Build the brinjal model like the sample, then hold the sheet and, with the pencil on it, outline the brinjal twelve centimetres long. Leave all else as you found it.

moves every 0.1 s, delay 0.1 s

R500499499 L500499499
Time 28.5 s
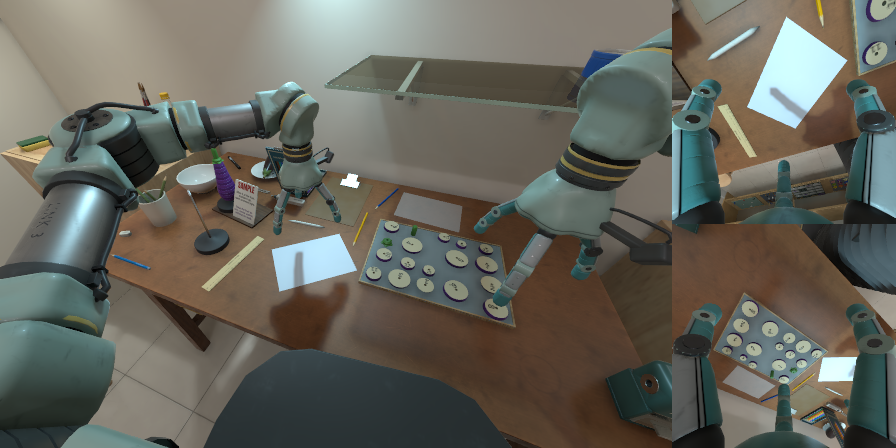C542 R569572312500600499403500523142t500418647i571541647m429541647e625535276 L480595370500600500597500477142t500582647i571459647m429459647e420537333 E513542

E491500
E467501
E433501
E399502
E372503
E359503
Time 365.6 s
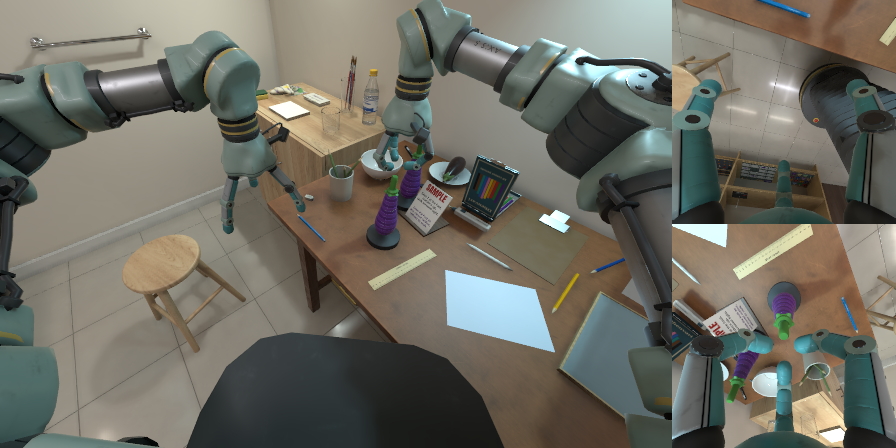C546 R541575370500600500413500550027t500478633i519511633m481511632e579527311 L468582351500600500599500484142t500582647i571459647m429459647e404529322 E509545

hold
hold
hold
hold
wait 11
R495500494500495500500 L491503503500495499500t500495500i495503500m504503500
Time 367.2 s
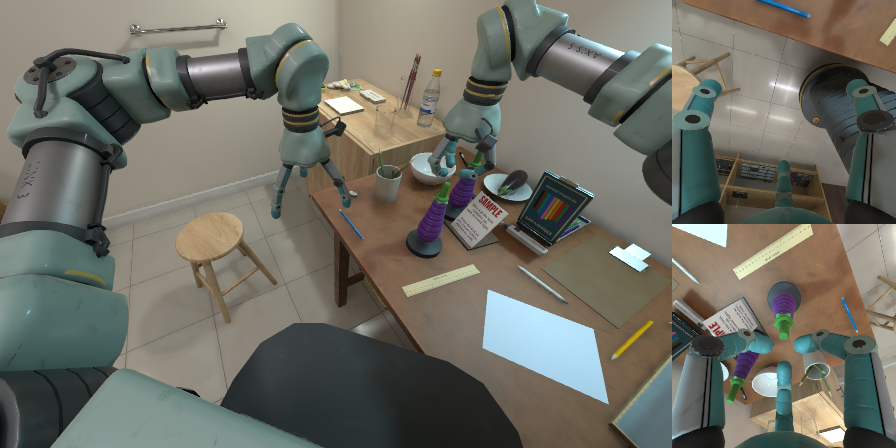C546 R561575363500600500421500561027t500478633i519511633m481511632e590527299 L485582355500600500595500470142t500582647i571459647m429459647e418529335 E517546

R490501490500488500500 L481508508500490499500t500488500i489506500m511506500
R484503485500481501500 L468514514500484498500t500488500i490506500m510506500
R480505482500477501500 L460518517500480497500t500491500i491505500m509505500
R479508480500476501500 L455520520500477496500t500494500i490506500m510505500
R479511478499475500500 L453521521500475496500t500495500i490506500m510505500
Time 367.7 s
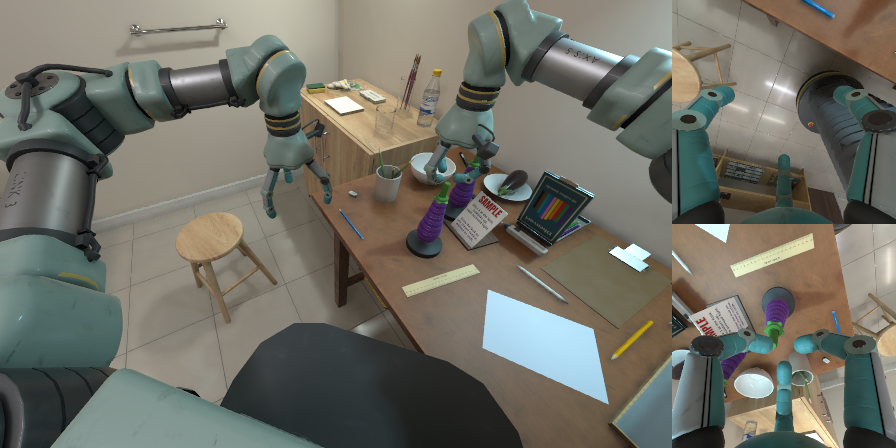C546 R556576359499600500411499545027t500478633i519511633m481511632e591527298 L476587359503600500599497487118t500568647i558467647m442467647e411533333 E517546

R480515477499475500500 L452521521500475496500t500495500i491505500m509505500
R481519476499474500500 L452521521500475497500t500493500i490506500m509506500
R483523474499474501500 L452521521501475497500t500492500i490506500m510506500
R484526473499474501500 L453521521501475497500t500492500i490506499m510506500
R484528472499475501500 L452521520502475497500t500492500i490506494m510506495
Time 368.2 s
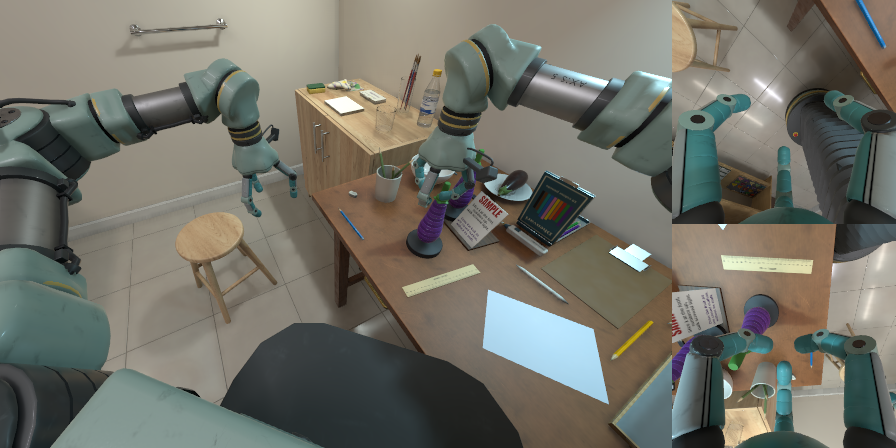C546 R548583350499600499401499512027t500478633i519511633m481511632e594530298 L457596368508600501598492521088t500557647i542476647m457475647e398541326 E517546

R484529472499475501500 L452521521502475497500t500492499i490506489m510506490
R485530473499475500500 L452521521502475497500t500492500i489506488m511506487
R486531473499474500500 L452521521502475497500t500489495i490505492m510506491
R487531474499474500500 L453521521502475497500t500488491i491505496m509505495
R488531475499475501500 L453521521503475497500t500488488i492505498m509505498
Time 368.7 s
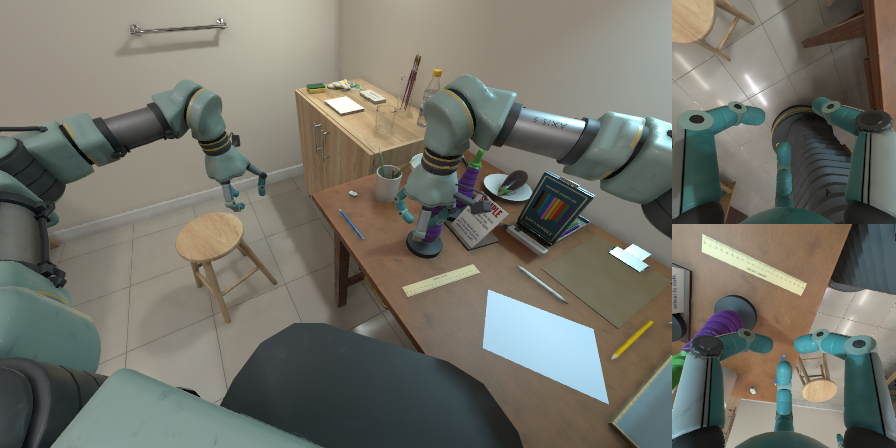C546 R542595340500600498403499478027t500478633i519511633m481511632e598537298 L439604377511599506585487552052t500542644i525485634m474485634e388547319 E517546

R490528477499477501500 L453521520503475497500t500488491i495503499m505503499
R492524480499480500500 L454520520503475498500t500491495i497502500m504502500
R495516486500486500500 L459517517503478498500t500493498
R497508492 L466514514503482499500t500495499
L478509509t500495500
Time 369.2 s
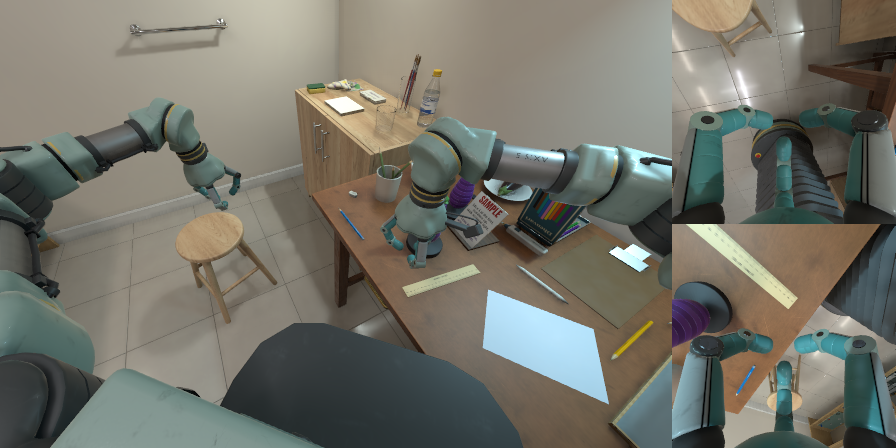C546 R538605333500600497412499452027t500478633i519511633m481511632e599543298 L421613386512598513563483576031t500526633i519489633m481489633e383552315 E517546

L489503504501494500500
L497500501
hold
hold
hold
hold
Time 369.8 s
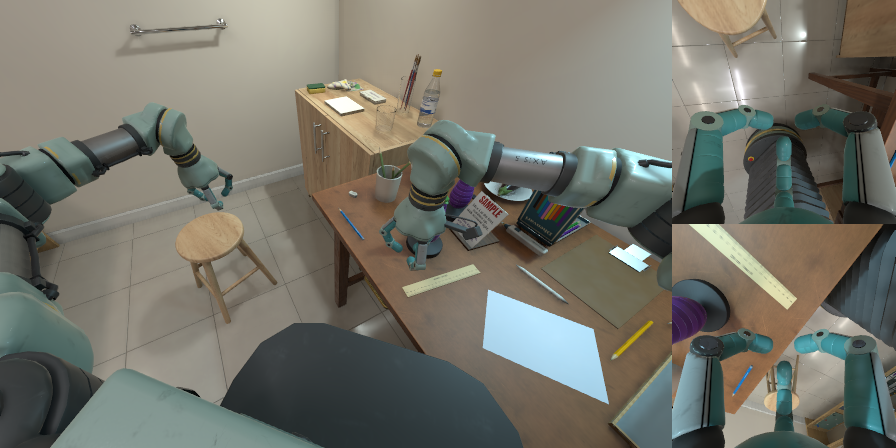C546 R538606333500600497413498451027t500478633i519511633m481511632e599544298 L417615388511598515557482580027t500522633i519489633m482489633e382553314 E517546

R500499499
L502498498
hold
hold
L501498499
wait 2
R501499499 B500500499
B498498492
B495493478
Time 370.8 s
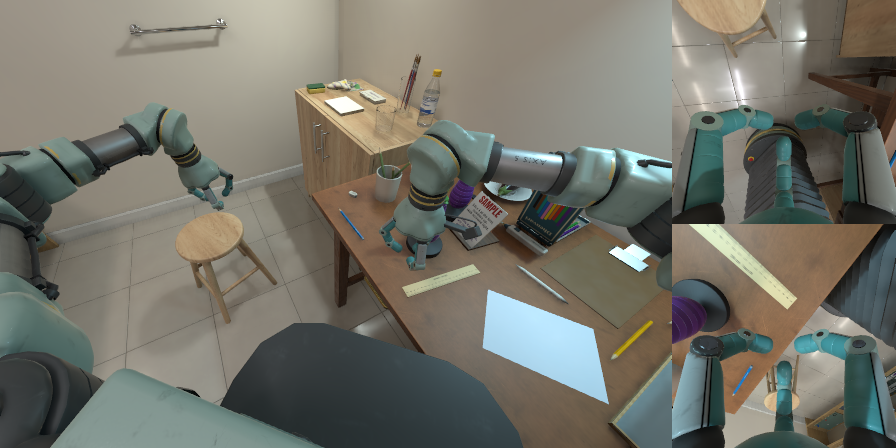C546 R538606333500600497413498451027t500478633i519511633m481511632e598544298 L417615388511598515557482580027t500522633i519489633m482489633e382553314 E517546

B492488461
B489484447
B486482436
B484480428
B483479424
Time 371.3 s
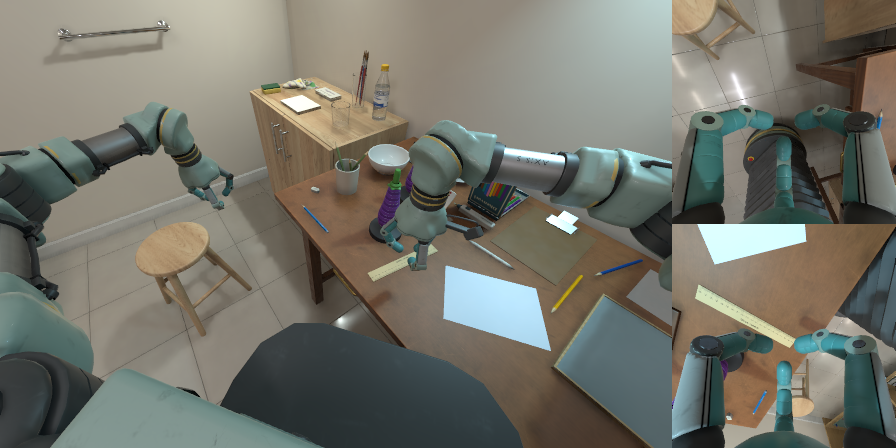C546 R538606332500600497413498451027t500478633i519511633m481511632e596544301 L417615387511598515557482580027t500522633i519489633m482489633e379553311 E517546

B483478424
B484479428
B487482437
B489486449
B492490464
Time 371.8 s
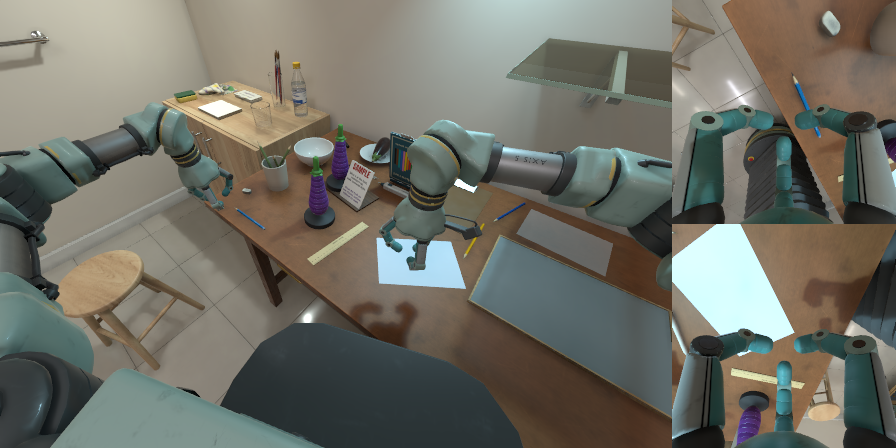C546 R538606333500600497413498451027t500478633i519511633m481511632e596544301 L417614388510598515557482580027t500522633i519489633m482489633e379553313 E517546

B496494480
hold
hold
hold
hold
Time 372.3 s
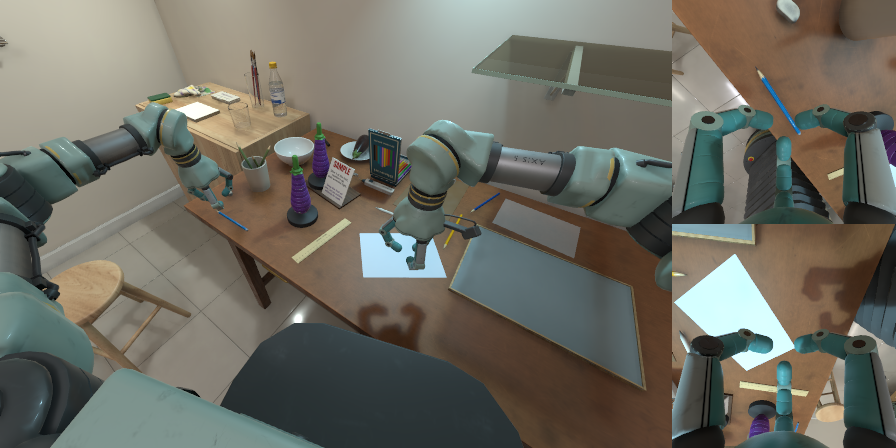C546 R538606333500600497413498451027t500478633i519511633m481511632e598544298 L417615388511598515557482580027t500522633i519489633m482489633e383553314 E517546

hold
hold
hold
hold
L500505499
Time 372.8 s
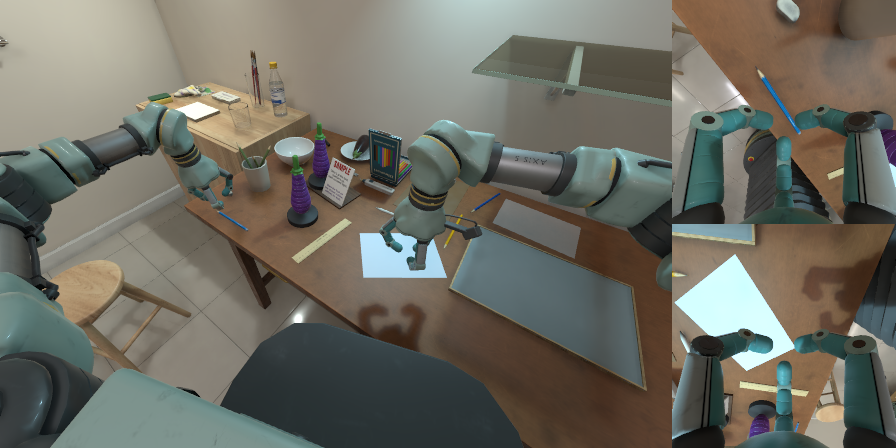C546 R538606333500600497413498451027t500478633i519511633m481511632e599544298 L417615388511598515557482580027t500522633i519489633m482489633e382553314 E517546

L500513499
L499523500
L499530501
L499530501
L499524501
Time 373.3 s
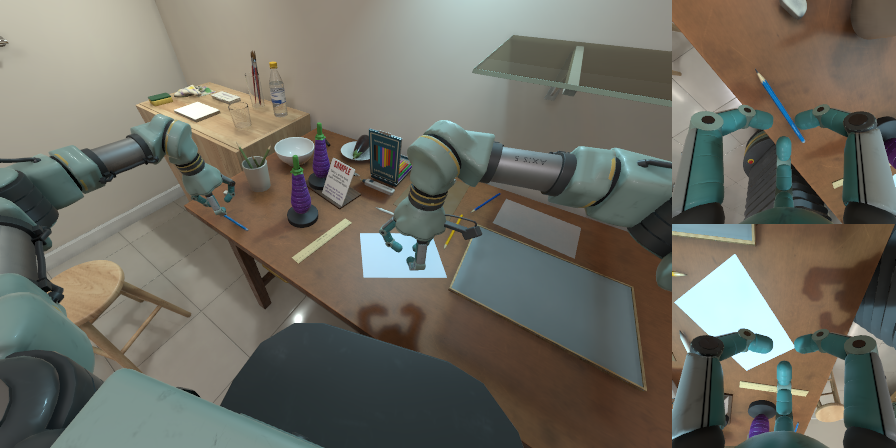C546 R538606333500600497413498451027t500478633i519511633m481511632e599544298 L417622388511598515557482580027t500522633i519489633m482489633e383555314 E517546

L499514500
L500506499
hold
hold
L500499499
hold
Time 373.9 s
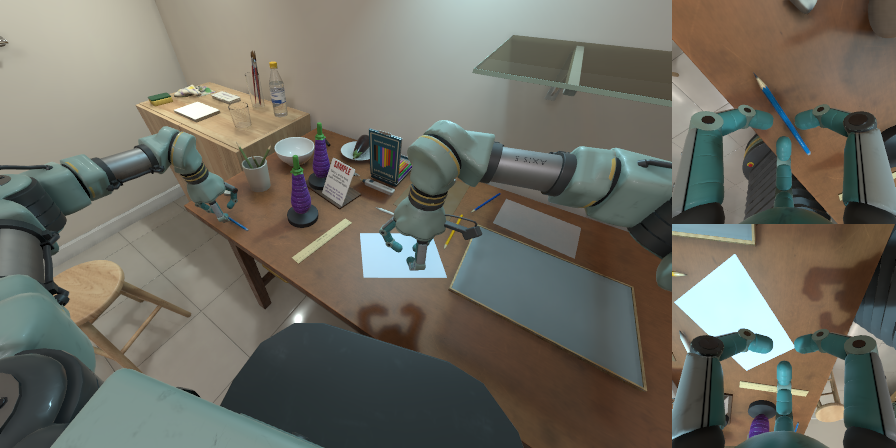C546 R538606333500600497413498451027t500478633i519511633m481511632e599544298 L416628389511598515557482580027t500522633i519489633m482489633e384558315 E517546

hold
hold
L498505500
L496511501
L495514501
L497513501
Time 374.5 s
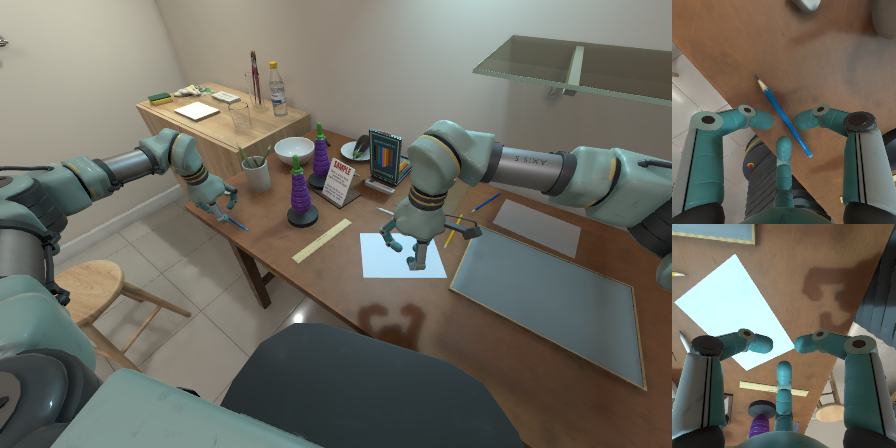C546 R538606333500600497413498451027t500478633i519511633m481511632e599544298 L416629389511598515557482580027t500522633i519489633m482489633e384559315 E517546

L498511500
L500508500
L500505499
hold
hold
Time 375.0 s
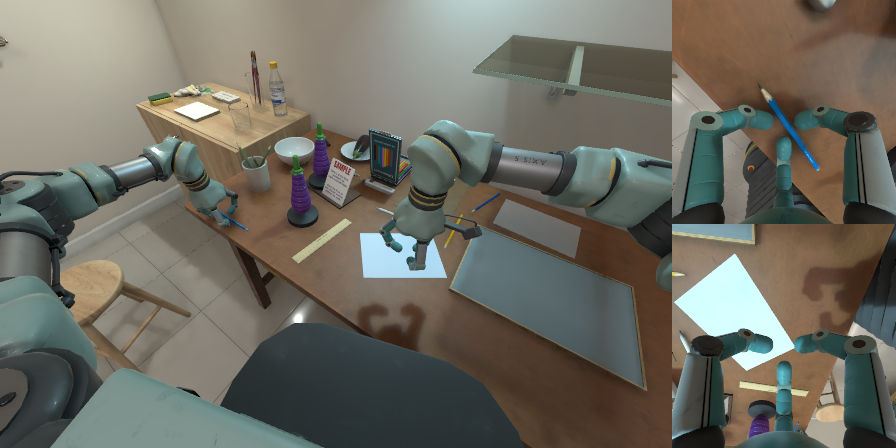C546 R538606333500600497413498451027t500478633i519511633m481511632e599544298 L415634390511598515557482580027t500522633i519489633m482489633e385561315 E517546

Lt500497500i496502500m504502500
Lt500496500m504503500
Lt500496500i496502500m504502500
L501499499t500496500i496502500m504502500
Lt500496500i496502501m504502501
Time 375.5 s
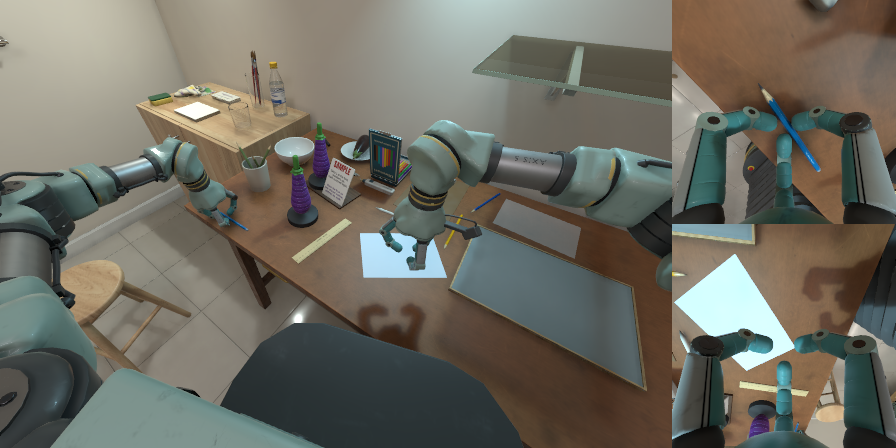C546 R538606333500600497413498451027t500478633i519511633m481511632e599544298 L414634390511598515557482580018t500518633i515492632m486492632e385561315 E517546

Lt500496500i496502501m504502501
Lt500495499i496502500m504502500
Lt500495500i496502500m504503500
Lt500501500i495503500m504503500
Lt500501500m505503500
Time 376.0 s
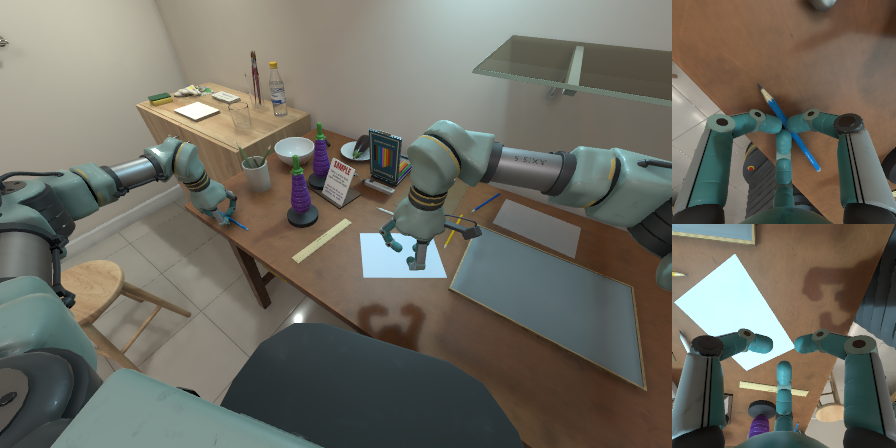C546 R538606333500600497413498451027t500478633i519511633m481511632e599544298 L415634390511598515557482580007t500512633i509494633m491494633e385561316 E517546

Lt500501499i495503499m505504499
Lt500495497i496503496m504503496
Lt500489493i489506489m511506489
Lt500484489i483510482m517510482
Lt500483488i482511481m519511481
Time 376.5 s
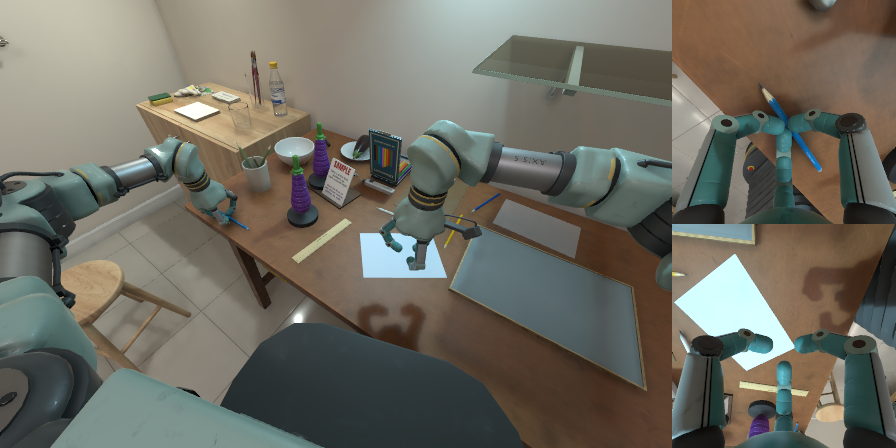C546 R538606333500600497413498451027t500478633i519511633m481511632e599544298 L415635390511598515557482580003t500513632i506495632m494495632e385561316 E517546

Lt500485489m517512482
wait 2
Rt500498502i502501502m498501503
Rt500486510i513508510m487507511
Rt500466516i532519516m468518516
Rt500450511i544526511m456525511
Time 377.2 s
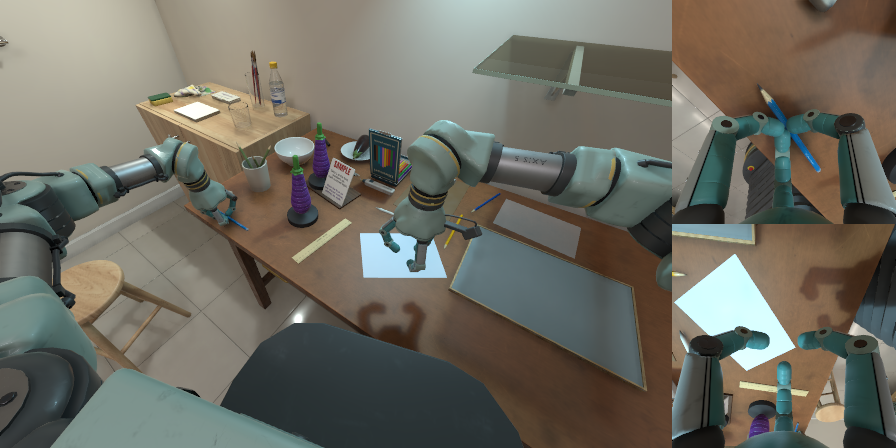C546 R538606333500600497413498451046t500469640i526515640m473516640e599544298 L415635390511598515557482580002t500512632i506495632m495495632e385561315 E517546

Rt500458503i538522502m462522502
Rt500475497
Rt500490498m491505498
Li484512482m516512482
Li485512482m515512482
Li484512482m516512482
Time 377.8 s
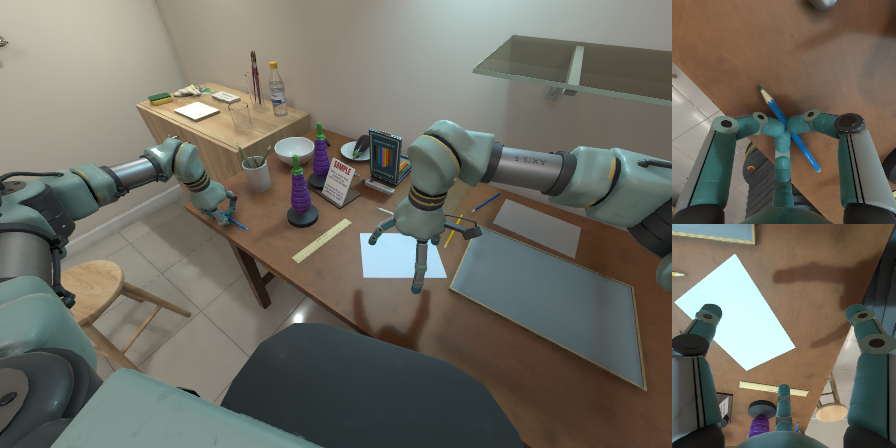C546 R538606333500600497413498451142t500418647i570541646m429541647e599544298 L415635390511598515557482580002t500512632i506495632m495495632e385561315 E517546

R500505498t500511500i492495500m507496500 L502493498i485512482m515512482
R499516496t500512500i489494500m510494500 L504483497i484512483m516512483
R499532497t500511500i490494500m509495500 L514472492500500499500
R499549500t500507500i496498500m503498500 L530465484498499497500
R500555503i497498500m503498500 L545463477496499495500
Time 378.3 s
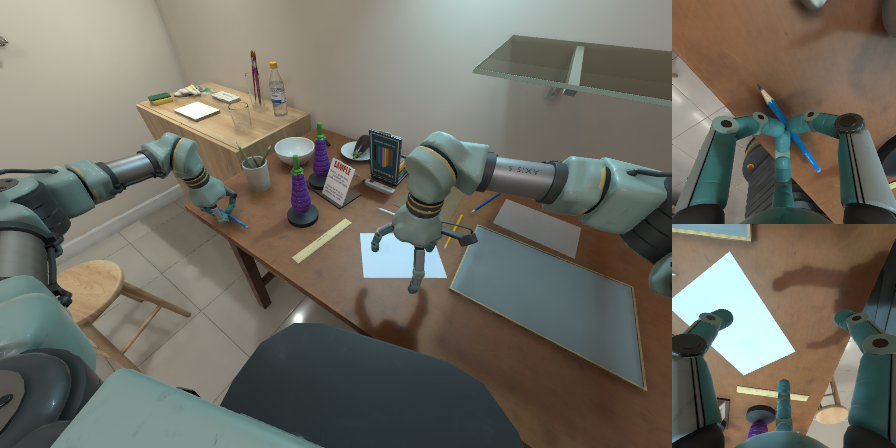C546 R538612332500600497413498451122t500431647i559534647m439535647e599547298 L417630389511598515557481580002t500512632i506495632m495495632e384560315 E517546

R500551503t500498500 L555464472494498494500
R500536502t500499500m503498500 L559467470494498493500
R500520500t500499500i497498500 L562468468494498493500
R500508499t500507500i489494501m510494501 L562471468494498493500
Rt500502499i497498500m502499500 L564471468494498493500
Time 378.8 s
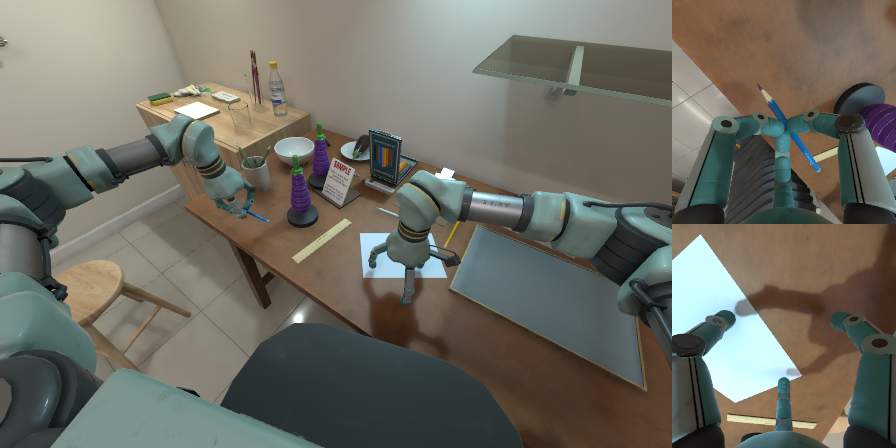C546 R537628333500600497413498451116t500433647i556532647m443533647e597558299 L438617378519598509553482583002t500512632i506495632m495495632e384556315 E517546

Ri504502499m498501499 L564474468494498494500
L565476468494499494500
Rt500499500i504503500 L566477469494499494500e523496520
L566478469494499493500
L567479471494498493500
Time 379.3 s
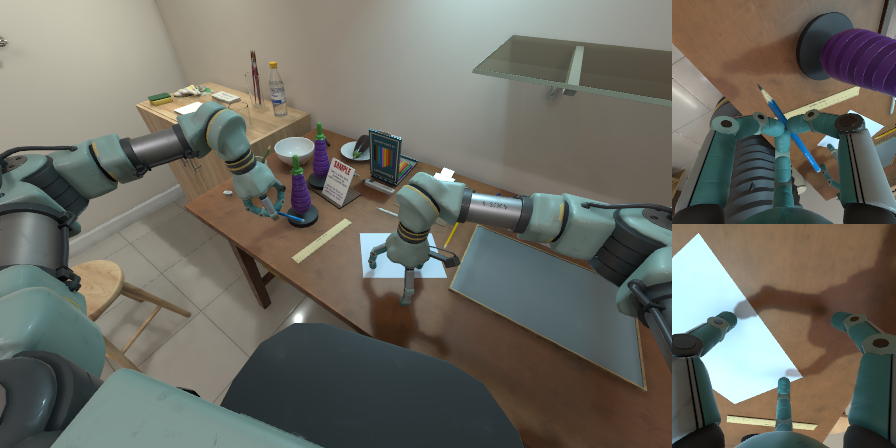C546 R537628334500600497413498451116t500434646i557533646m443533646e597559299 L463608366527596502550485585002t500512632i506495632m495495632e390555321 E517546

L568481473494498493500
L570483478493498492500
L572486484492498490500
L573489490491497488500i483512483m517512483
L574492495491496487500
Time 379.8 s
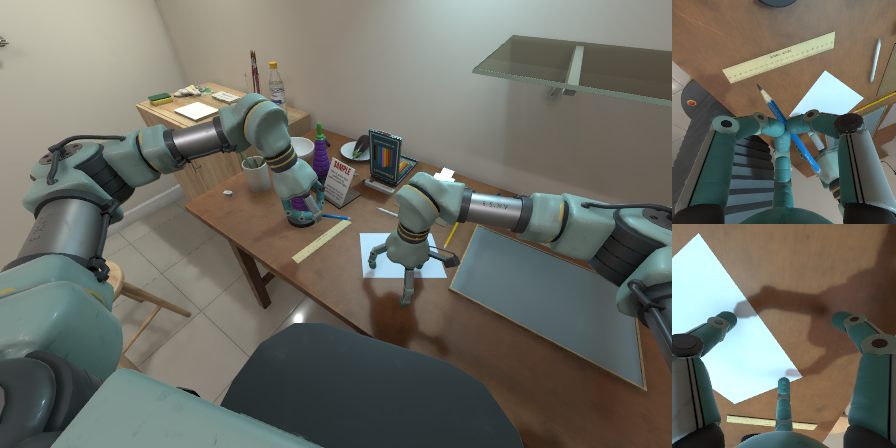C546 R537628334500600497413498451116t500434647i557533647m443533646e597559299 L491601357537593494546488588002t500512632i505495632m495495632e404555331 E517546

L574495499490496486500
L574499503490496486500
L574503505490496486500
L574507508491496486500
L574510509491496485500
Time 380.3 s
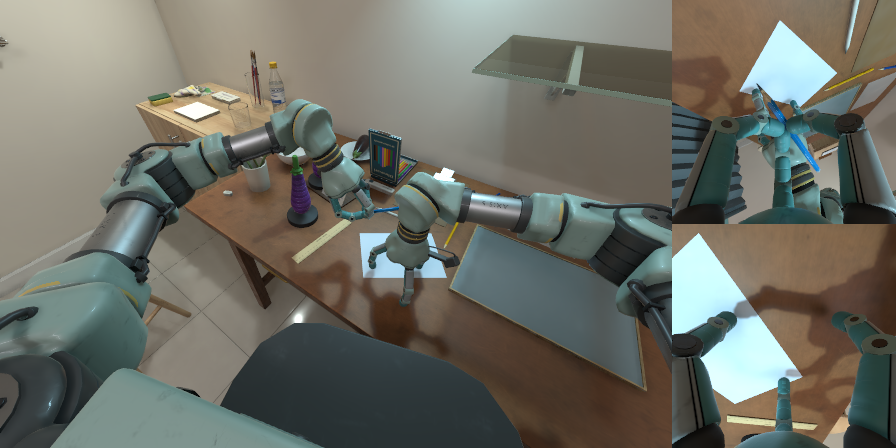C546 R537628333500600497413498451116t500434647i557533647m443533646e597559299 L520600357553583484539492592002t500512632i505495632m495495632e423562338 E517546

L573513509491496485500
L571517505491496485500
L569523498491496486500
L564529490492496486500
L557535482492496486500
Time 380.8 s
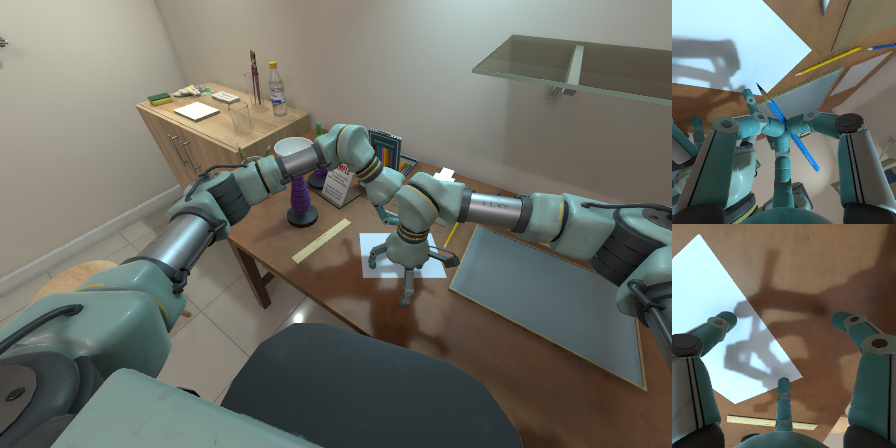C546 R537628333500600497413498451116t500434647i557533647m443533646e596559299 L548606359569569477534497594002t500512632i505495632m495495632e444574340 E517546

L545537481494496488500
L530536484496497492500
L516527490
L507517495
L502507497500500499500
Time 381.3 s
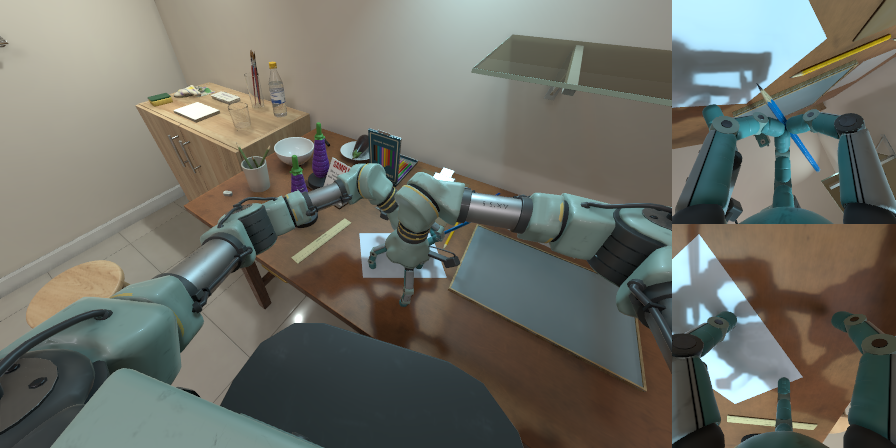C546 R537628333500600497413498451116t500434647i557533647m443533646e596559299 L563620354578558475530500595002t500512632i505495632m495495632e456589334 E517546

hold
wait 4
L499499499
L498499499
hold
hold
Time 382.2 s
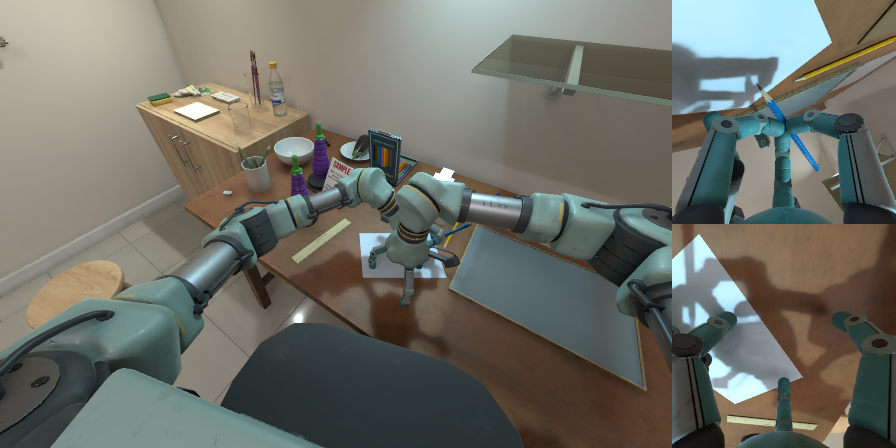C546 R537628333500600497413498451116t500434647i557533647m443533646e596559299 L564621354578557475530500595002t500512632i505495632m495495632e456590333 E517546

hold
R500499499
R500502499500500501500
R500505499500500502500
R500507499
R500508499
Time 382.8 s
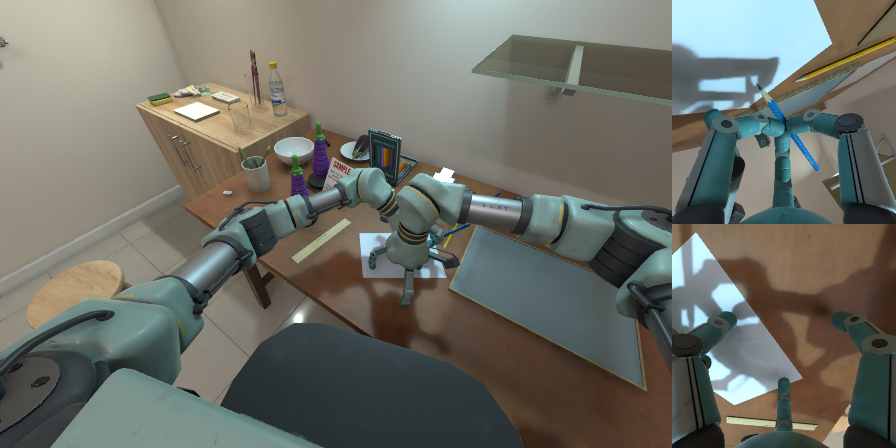C546 R537629333499600497413497451116t500434647i557533647m443533646e597560298 L563621354578557475530500595002t500512632i505495632m495495632e456590334 E517546

R500508499
R500508499
R500509498
hold
R501507498
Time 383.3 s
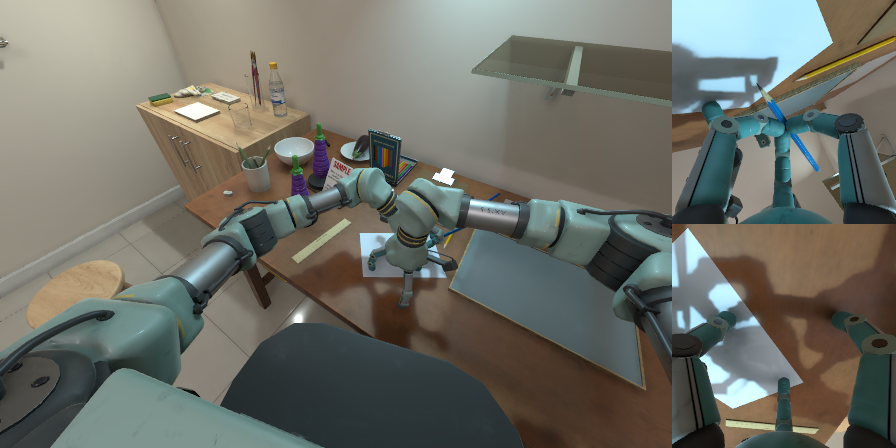C546 R537631334499600498413498451116t500434646i557533647m443533646e597561299 L563621354578557475530500595002t500512632i505495632m495495632e456590334 E517546

R501506499
Ri500499500
Rm500500501
Rt500500501
R500507498
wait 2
Rt500501501
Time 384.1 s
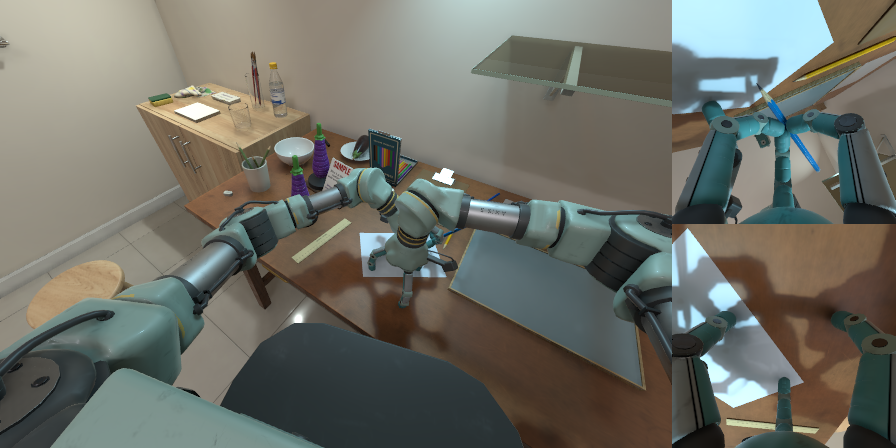C546 R537631334499600499413499451116t500433646i557533647m443533647e597561299 L563621354578557475530500595002t500512632i505495632m495495632e456590334 E517546

R501506498498500500500
Ri500501500
hold
hold
R500507498
Rm499499500
hold
Rt500501500
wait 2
L500500499
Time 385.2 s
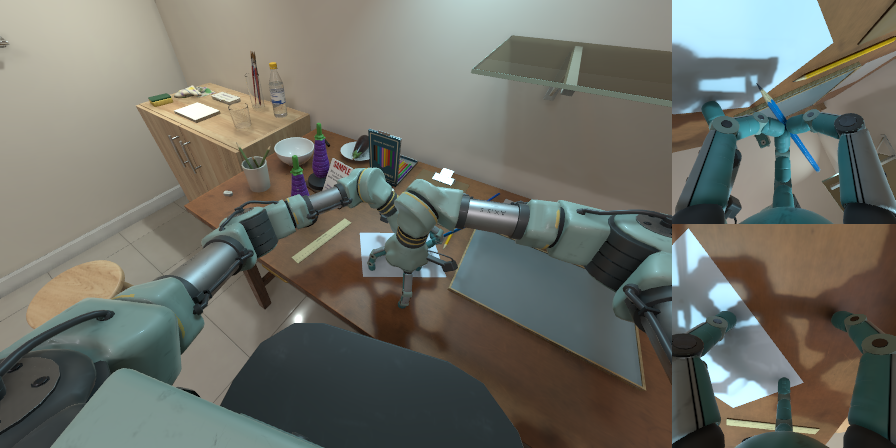C546 R537631334499600499413499451116t500434646i557533647m443533646e597561299 L563621354578557475530500595002t500512632i505495632m495495632e456590334 E517546

L500502499
L500504499
L500505499
L500504500
L500504500
L500503499
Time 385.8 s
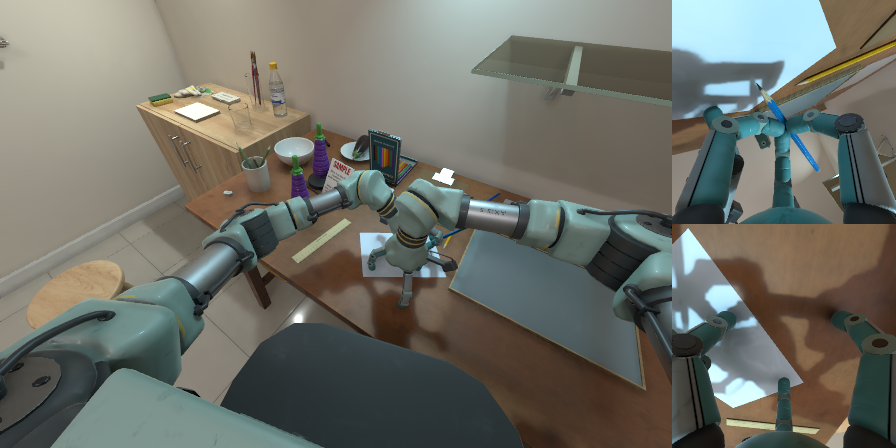C546 R537631334499600499413499451116t500434646i557533647m443533646e597561299 L563623354578557475530500595002t500512632i505495632m495495632e457591334 E517546

Rm499499501 L500503499
L500503499
Ri499500500 L500503499
L500503499
Rt500502501 L500503500
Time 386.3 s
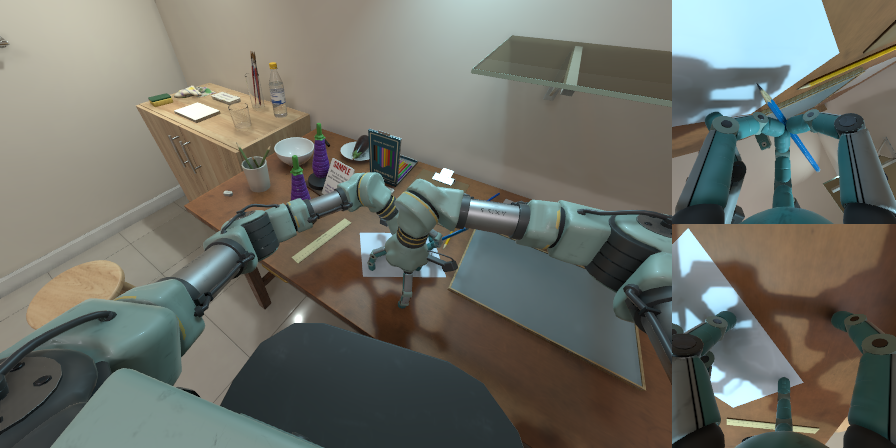C546 R537631334499600499413499451116t500434646i557533647m443533647e597561299 L564624354578557475531500595002t500512632i505495632m495495632e457592333 E517546

L500499500
hold
L499498500
hold
hold
hold
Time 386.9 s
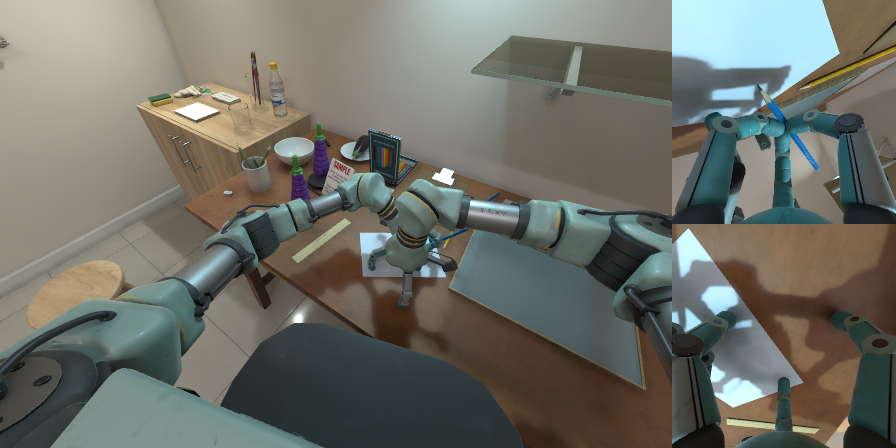C546 R537631334499600499413499451116t500434647i557533647m443533647e597561299 L564624354578558475530500595002t500512632i505495632m495495632e457592333 E517546

hold
Rm499500500
hold
Rt500502500
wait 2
Ri500499500 L492500500
Rm500499500 L485500501
L477500502
Rt500502501 L474500504
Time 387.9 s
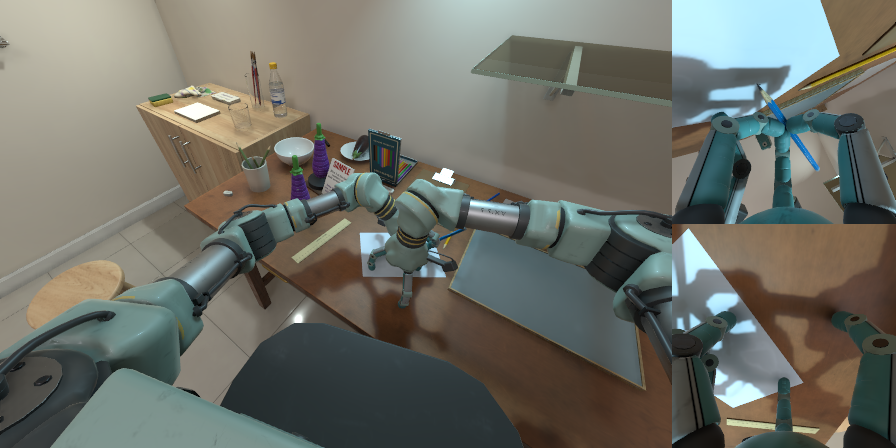C546 R537631334499600499413499451116t500434646i557533646m443533646e597561299 L561624354578557475530500595002t500512632i505495632m495495632e455592333 E517546

L473500504
L473500504
L474500503
L475500503
L478500502
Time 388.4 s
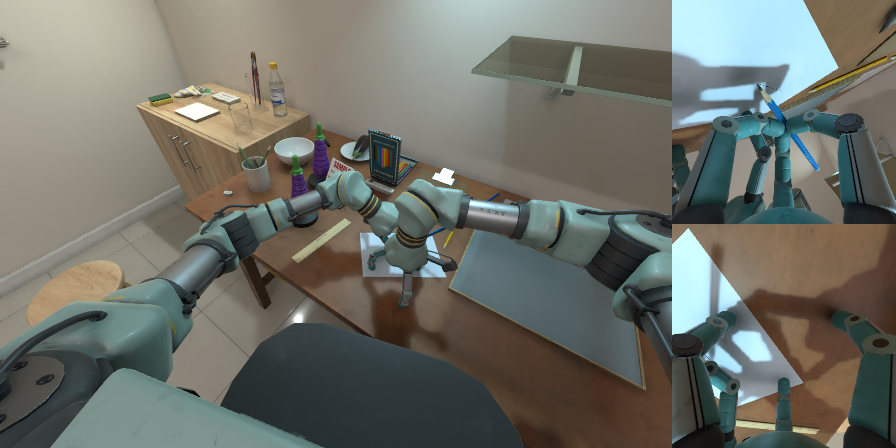C546 R537631334499600499413499451116t500434646i557533646m443533646e597561299 L551624356578558475530500595002t500512632i505495632m495495632e446592333 E517546

L482500502
Rm500500501 L486500503
Rt500503501 L490500504
Ri499500501 L492500505
L495500506
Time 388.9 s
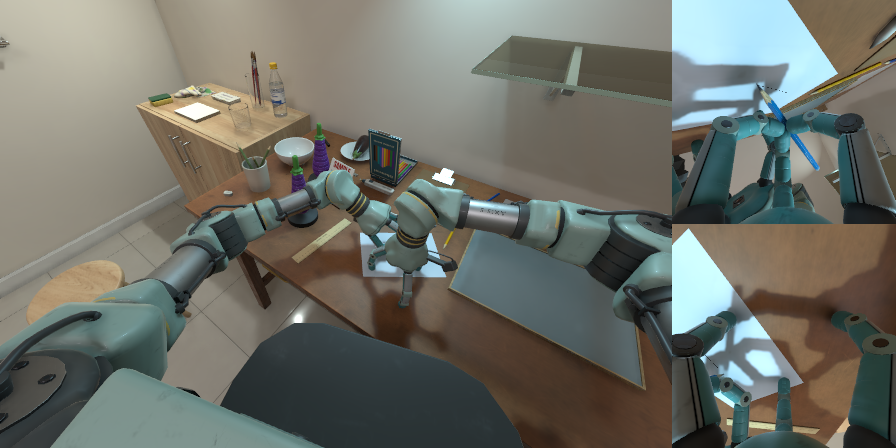C546 R537631334499600499413499451116t500434647i557533646m443533647e597561299 L545625357578557475530500595002t500512632i505495632m495495632e440592333 E517546

L497499508
L498499509
L500500510
R500507498498499500500 L502500509
Ri499500500m500499501 L504500508
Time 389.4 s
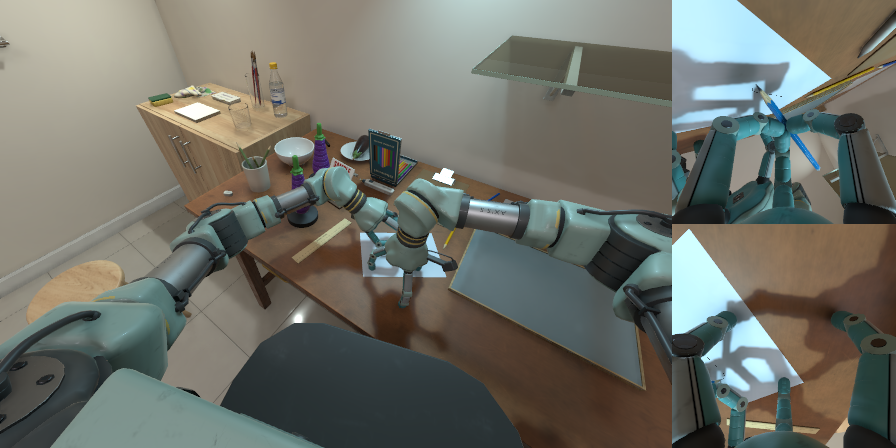C546 R537631334499600499413499451116t500434647i557533647m443533647e597561299 L544625361578557475530500595002t500512632i505495632m495495632e441591334 E517546

R500506498 L506499507
L508499505
L510499504
Rm500499500 L514499502
Ri500500499 L517499502
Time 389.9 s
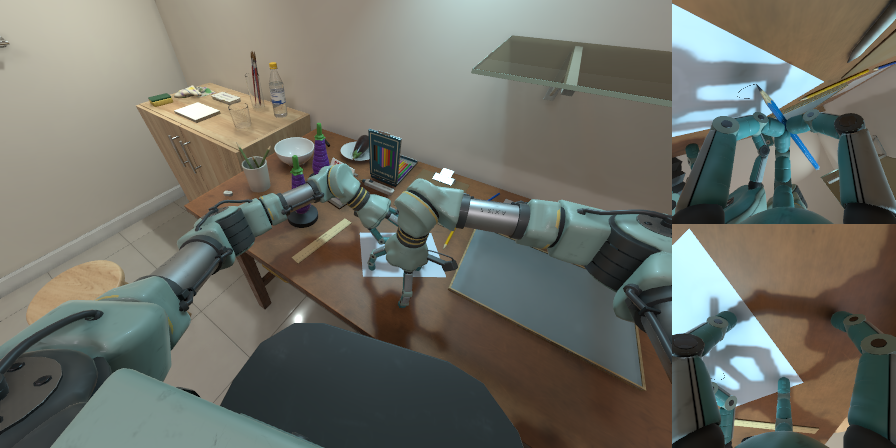C546 R537631334499600499413499451116t500434647i557533647m443533647e597561299 L546625363578558475531500595002t500512632i505495632m495495632e444590334 E517546

L521499502
L524499502
Rt500502500i501500500 L526499503
L527499504
L527499504
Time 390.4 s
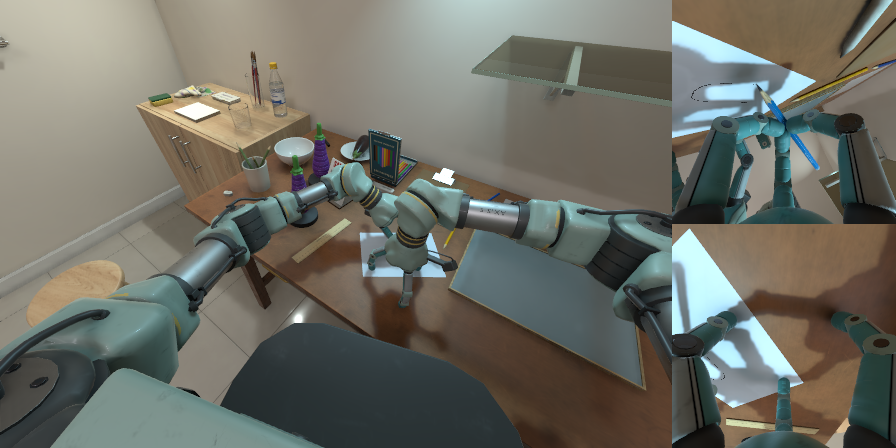C546 R537631334499600499413499451116t500434647i557533646m442533646e597561299 L555625364578557475531500595002t500512632i505495632m495495632e453589335 E517546

L526500504
R500507498m501499501 L523500502
L521499502
L519499500
L518499499
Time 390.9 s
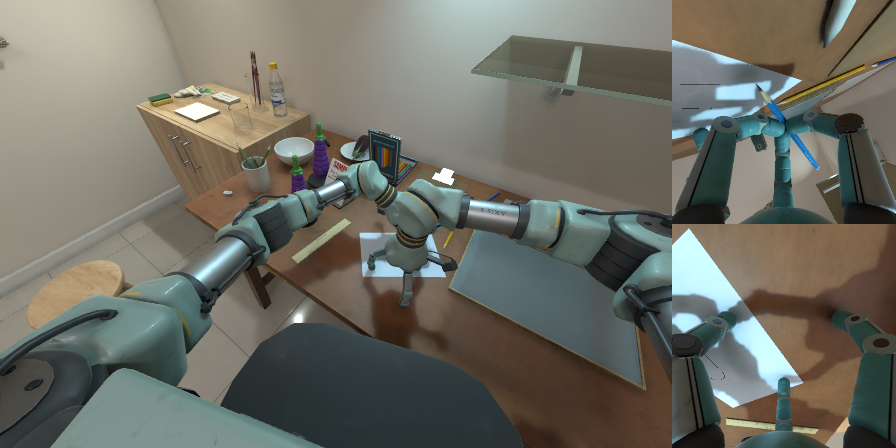C546 R537631334499600499413499451116t500434646i558533646m443533646e597561299 L564625366578557475531500595002t500512632i505495632m495495632e464587335 E517546

Rt500502501 L516500497
L515499496
Ri499500501 L513499495
L511499493
L509500492
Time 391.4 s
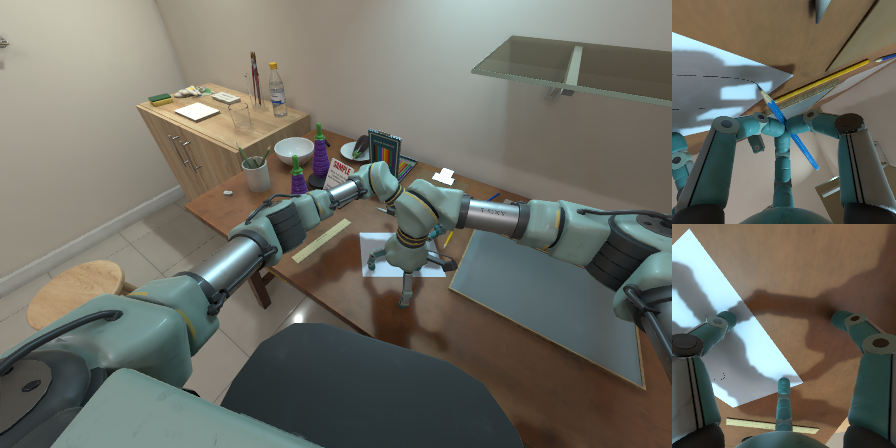C546 R537631334499600499413499451116t500434647i558533647m443533647e597561299 L570625365578558475531500595002t500512632i505495632m495495632e471585334 E517546

L507499491
L506499489
R500506498i499500500 L504499488
L502499487
L500499487
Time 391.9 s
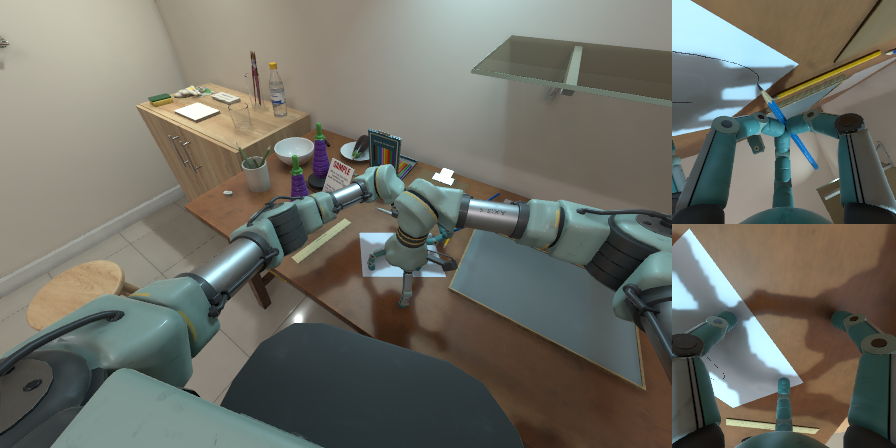C546 R537631334499600499413499451116t500434647i557533647m443533647e597561299 L573625361578558475531500595002t500512632i505495632m495495632e472586333 E517546

L498499487
L496500487
L495499488
Rm502499500 L494499489
L492499491
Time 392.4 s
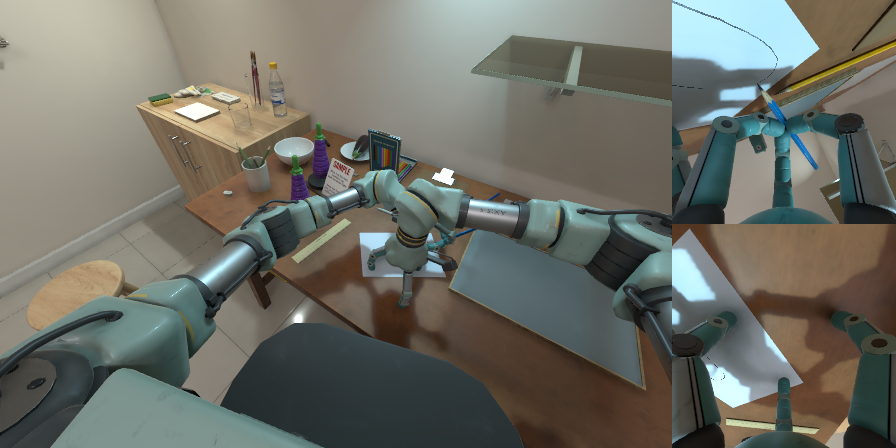C546 R537631334499600499413499451116t500434647i557533647m443533647e597561299 L572624357578558475530500595002t500512632i505495632m495495632e468588333 E517546

Ri500500499 L490500493
L487500494
L485500495
L484499496
R500507498i500500501m501498501 L483499497
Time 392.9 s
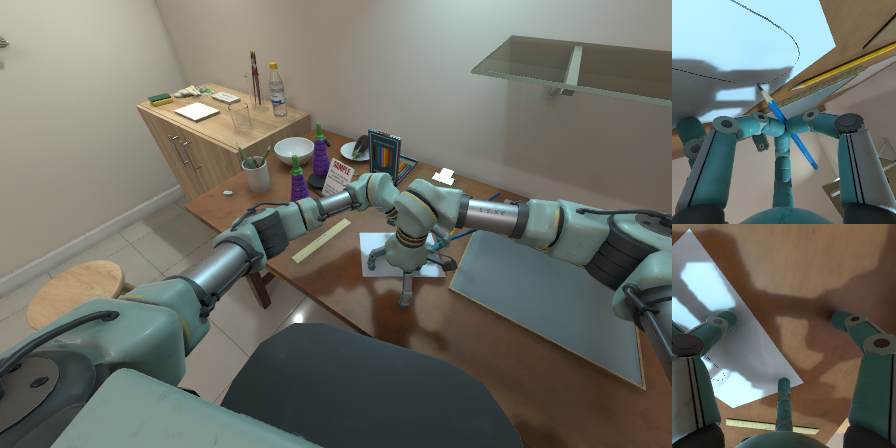C546 R537631334500600499413499451116t500434647i557533646m443533646e596561299 L568625354578558475530500595002t500512632i505495632m495495632e462590333 E517546

L482499499
L482499501
L485498501
Rm502498501 L490495501
L495491500
